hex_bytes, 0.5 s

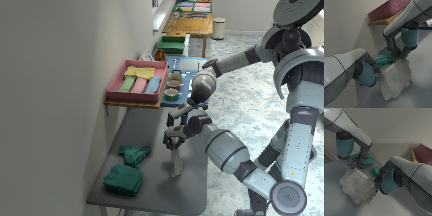R 68 939 1179, -8 99 -11, -99 -10 -12, 0, tips 22 54 151, 30 70 155, 6 65 153. L 53 942 1059, -4 99 12, 92 8 -39, 0, tips 22 -52 151, 28 -70 154, 6 -66 153. Base. Camera 1892, -1 56 83, 100 1 0

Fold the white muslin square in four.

8287EF70F7D58017FDFFF80080080080080080080080080082582A70F83A7EA806FFF800800800800800800800800800800800800
